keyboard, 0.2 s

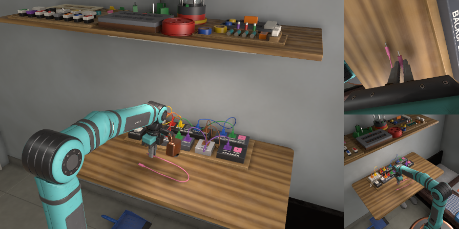R -86 804 1096, -8 100 5, 53 0 85, 10. Base. Camera 864, 0 48 88, 100 -1 0

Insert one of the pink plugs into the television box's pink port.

> d43 r26 s7 k1 q1 l1 x1
